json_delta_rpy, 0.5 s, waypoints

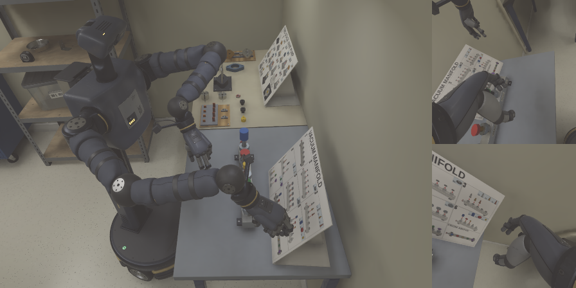R 756 -310 264, 0 0 -100, 100 3 0, 58, tips 15 11 124, 24 83 125, 6 84 125, -10 40 66, -21 39 60. L 445 -117 219, 0 0 -100, -85 53 0, 57, tips 16 -10 124, 24 -82 125, 6 -83 125, -10 -40 66, -21 -39 60. Base. Camera 833 -791 1062, -30 65 -69, 93 35 -7

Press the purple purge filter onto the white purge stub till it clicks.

{"right": {"position": {"x": 0.0, "y": -0.3, "z": -0.2}, "thumb": {"thumb_x": 0.1, "thumb_y": -0.2, "thumb_z": 0.0}, "index": {"index_x": 0.0, "index_y": 0.2, "index_z": 0.0}, "middle": {"middle_x": 0.0, "middle_y": 0.2, "middle_z": 0.0}, "ring": {"ring_x": -0.1, "ring_y": -0.4, "ring_z": -0.5}, "little": {"little_x": 0.3, "little_y": 0.0, "little_z": 0.1}}, "left": {"position": {"x": -25.5, "y": 3.0, "z": -14.4}, "rotation": {"roll": 0.3, "pitch": 0.4, "yaw": 2.0}, "thumb": {"thumb_x": 0.1, "thumb_y": -0.1, "thumb_z": 0.0}, "index": {"index_x": 0.0, "index_y": -0.2, "index_z": 0.0}, "middle": {"middle_x": -0.1, "middle_y": 0.3, "middle_z": -0.1}, "ring": {"ring_x": -0.1, "ring_y": 0.0, "ring_z": -0.2}, "little": {"little_x": 0.3, "little_y": 0.1, "little_z": 0.1}}, "base": {"forward": 0.1, "left": 0.0, "turn_left": 0.0}}
